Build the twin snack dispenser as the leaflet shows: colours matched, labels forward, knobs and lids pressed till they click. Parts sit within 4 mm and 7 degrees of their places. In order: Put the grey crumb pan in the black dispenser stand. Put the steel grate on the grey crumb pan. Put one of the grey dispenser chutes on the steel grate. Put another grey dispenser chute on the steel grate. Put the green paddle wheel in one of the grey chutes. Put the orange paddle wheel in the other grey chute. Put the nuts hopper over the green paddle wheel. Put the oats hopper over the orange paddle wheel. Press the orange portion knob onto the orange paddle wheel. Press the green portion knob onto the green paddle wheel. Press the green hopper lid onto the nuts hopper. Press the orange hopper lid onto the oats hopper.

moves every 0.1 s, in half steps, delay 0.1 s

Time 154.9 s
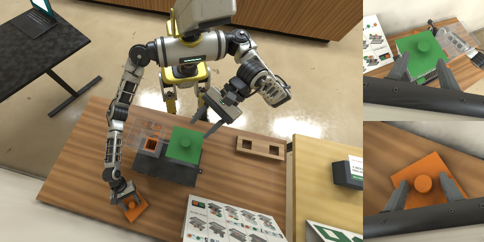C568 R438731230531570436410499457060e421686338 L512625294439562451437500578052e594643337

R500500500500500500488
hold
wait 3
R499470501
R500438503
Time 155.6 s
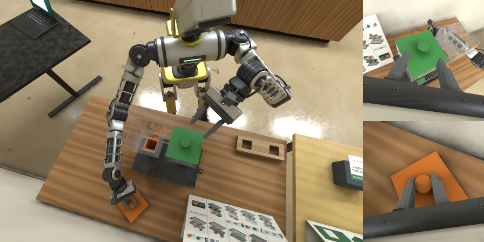C568 R438731230531570436410499457029e421686338 L512625294439562451437499578052e594643337

R501408510497496497500
R506396517496492496500
R507392527494488494500
R510392535493486493500
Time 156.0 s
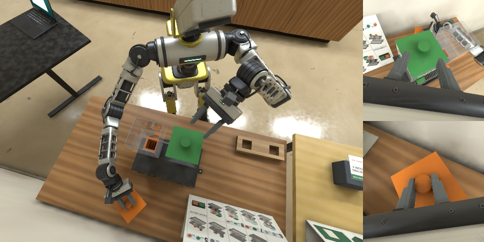C568 R438713233533569435411500454029e414682340 L512625294438562451437499578052e594643337

R511394542491484492500
R511392542491482492500
R511394542494480492500
R513392541496482493500
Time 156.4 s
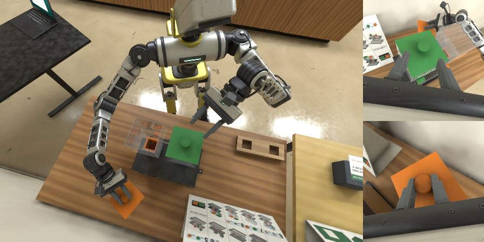C568 R441691241543563436416501445029e406678344 L512625294438562451437499578052e594643337

R514392537497484494500
R514390534499484493500
R514390531500484494500
R516392530500486497500
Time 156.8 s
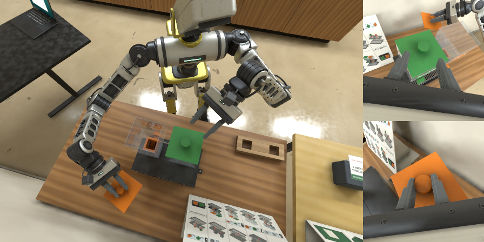C568 R443671248552560439423503436029e402671343 L512625294438562451437499578052e594643337

R517394528501488499500
R518394532503490500500
R524398538501488501500
R528406545503488503500
